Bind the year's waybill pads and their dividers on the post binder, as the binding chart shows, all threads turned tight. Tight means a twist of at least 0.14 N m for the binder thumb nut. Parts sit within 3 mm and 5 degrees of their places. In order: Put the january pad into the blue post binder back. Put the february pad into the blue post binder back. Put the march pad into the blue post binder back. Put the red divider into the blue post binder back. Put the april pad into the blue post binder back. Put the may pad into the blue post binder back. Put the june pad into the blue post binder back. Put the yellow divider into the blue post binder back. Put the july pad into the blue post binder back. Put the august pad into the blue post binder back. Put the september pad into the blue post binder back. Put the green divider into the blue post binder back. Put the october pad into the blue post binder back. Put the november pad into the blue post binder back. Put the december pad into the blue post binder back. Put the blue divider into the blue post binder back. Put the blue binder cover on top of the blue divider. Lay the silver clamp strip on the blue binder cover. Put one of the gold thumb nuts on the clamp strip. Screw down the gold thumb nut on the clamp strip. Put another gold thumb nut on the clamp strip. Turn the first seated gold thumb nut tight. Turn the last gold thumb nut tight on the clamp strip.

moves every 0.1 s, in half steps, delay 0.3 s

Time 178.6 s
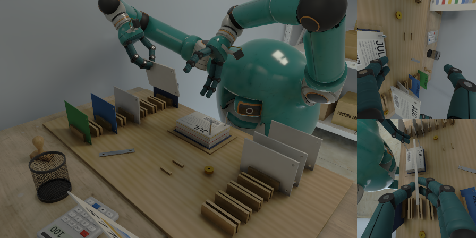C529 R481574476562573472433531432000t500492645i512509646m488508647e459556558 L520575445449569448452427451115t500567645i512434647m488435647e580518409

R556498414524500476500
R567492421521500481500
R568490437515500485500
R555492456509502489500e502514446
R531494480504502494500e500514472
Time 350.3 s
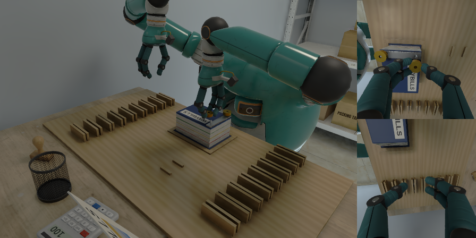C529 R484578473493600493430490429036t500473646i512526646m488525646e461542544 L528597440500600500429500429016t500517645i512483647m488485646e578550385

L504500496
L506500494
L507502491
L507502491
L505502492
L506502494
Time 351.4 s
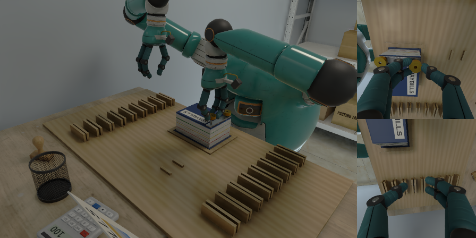C529 R484578473493600493430490429036t500473646i512526646m488525646e461542543 L530598437500600500429500429016t500517645i512483647m488485646e581551383

L498502500
L498502500
L500502502
L502502502
hold
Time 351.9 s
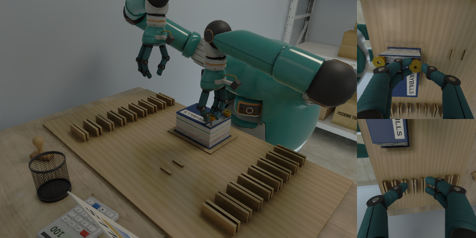C529 R484578473493600493430490429036t500473646i512526646m488525646e461542543 L530598437500600500429500429016t500517645i512483647m488485646e581551383

L502502498
hold
L500504498
L498504500
L500506500
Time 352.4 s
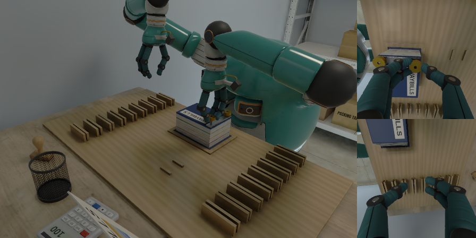C529 R484578473493600493430490429036t500473646i512526646m488525646e461542543 L530599437500600500429500429016t500517645i512483647m488485646e581551383

L500508500
L500508500
L500506500
L500506500
L500508500
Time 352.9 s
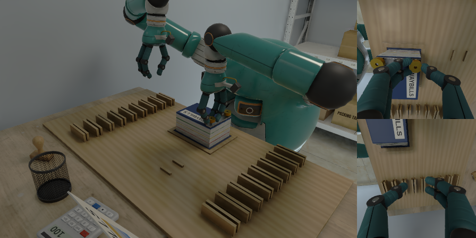C529 R484578473493600493430490429036t500473646i512526646m488525646e461542543 L530600437500600500429500429016t500517645i512483647m488485646e581552383

L500500500
hold
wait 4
L498502500500544500500
L498502500498586500500t500488495i500509497m500509497
L498502500498600500500t500489496i500508498
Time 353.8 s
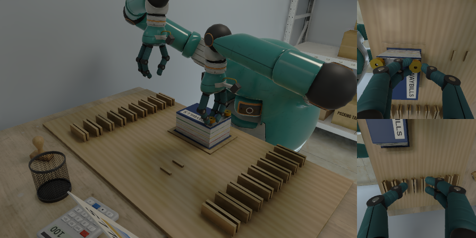C529 R484578473493600493430490429036t500473646i512526646m488525646e461542543 L530600437500600500429500429016t500517645i512483646m488485646e581552383

L498502500500602498500t500490496m500508497
L500502500500602498500i500508498e492518499
L500502500500602500500t500491497e504494500
L500502500500602500500m500508498
L500502500500602500500e502502498
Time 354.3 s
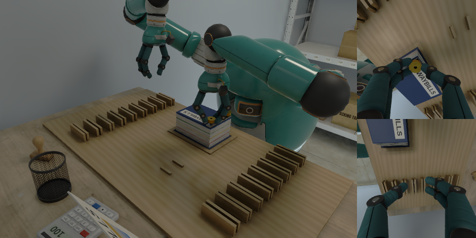C529 R484578473493600493430490429036t500473646i512526646m488525646e461542543 L530600438501600500400501501016t500517645i512483647m488484646e578558382

L498502500500602500500i500507498e500500500
L498502500498602500500
L498502498500602500500e502498500
L498502498500602500500e506492500
L498502498500602500500
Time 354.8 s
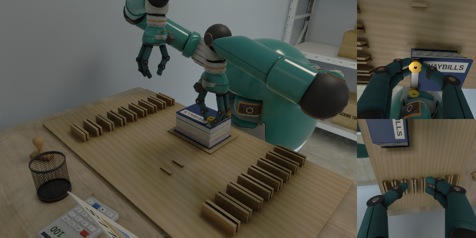C529 R484578473493600493430490429036t500473646i512526646m488525646e461542543 L531600438500600500444500583016t500517645i512483647m488484647e578558382

L498502498500602500500e502498500
L498502498500602500500
L498502500500602500500e504498498
L498502500500602500500e502498500
L498502500500602500500
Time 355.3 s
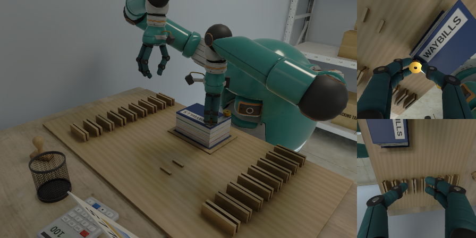C529 R484578473493599493430490429036t500473646i512526646m488525646e461542543 L531600438500600500536500593016t500517646i512483647m488485647e578558382

L496502500500602500500e500496502
L496502500500602500500
L498502500500600500500e494512500
L498504500500602498500t500493497i500504498m500505498
L498504500500602498500t500498499i500501499m500502499
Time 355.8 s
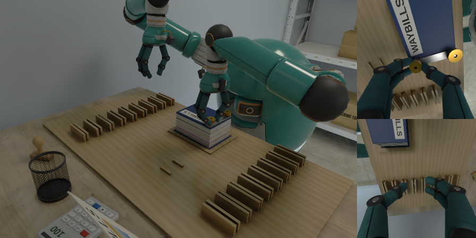C529 R484578473493600493430490429036t500473646i512526646m488525646e461542543 L531600437500600500597500524016t500518646i512484647m488485647e579558382

L498502500500596500500t500501500i500499500m500499500e490522501
L498502500500560500500t500502500i500498500m500498500
Lt500503500i500496500m500496500
Lt500504500i500495500m500495500
L500500502500500500500t500505500i500495500m500493500
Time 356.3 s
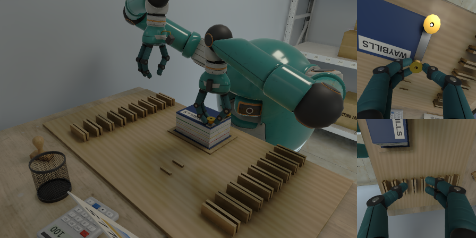C529 R484578473493599493430490429036t500473646i512526646m488525646e461541544 L531601437500600500579500439019t500520646i512483646m488485646e576563381

Lt500502500m500495500
L500500500
L500500500500476500500
L500498500500432500500
Re500502500 L500498500500402502500e512472501
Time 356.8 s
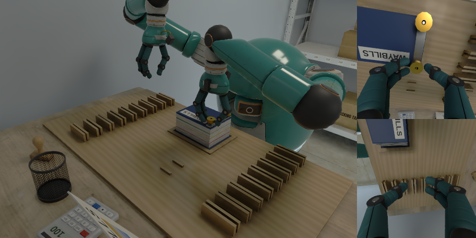C529 R484578473493600493430490429036t500473646i512526646m488525646e461541544 L531601437500600500577500436030t500525646i512477646m488477646e576563382

L500498500500392502500
L500498500500392500500
L498496500502392500500e512470503
L500498500500392502500
L500498500500392502500
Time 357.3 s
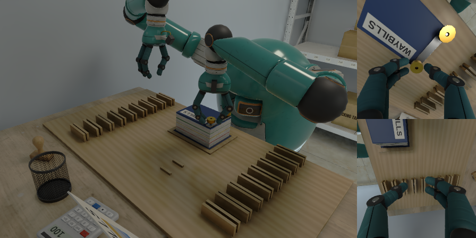C529 R484578473493600493430490429036t500473646i512526646m488525646e461542544 L531601437500600500600500505030t500524646i512477646m488477646e578557382

L500500502500392502500
L500500500500392500500e512474503
L500500500502392500500
L500498500500392502500e513470507
L500500500500392502500
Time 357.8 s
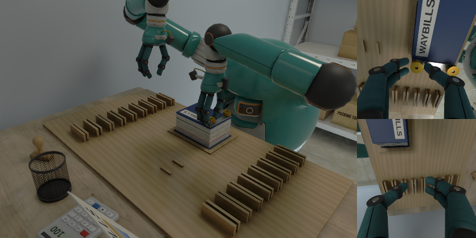C529 R484578473493600493430490429036t500473646i512526646m488525646e461542544 L531600438500600499548500588030t500524646i512477646m488477646e581550383

L500500500500392502500
L500500500500392500500e511472509
L500500500502392500500
L500500500502392502500
L500500500500392502500e511470513
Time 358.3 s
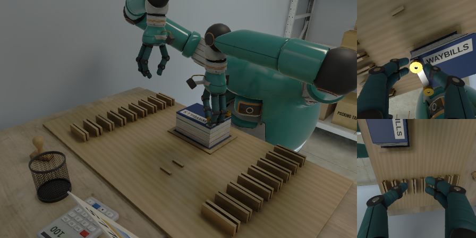C529 R484578473493600493430490429036t500473646i512526646m488525646e461542544 L531600437500600500449500586030t500524646i512477646m488477646e584543385

L500498500500392500500
L500498500500392500500
L498500500500392500500e509472513
L500500500500392500500
L500500500500392502500
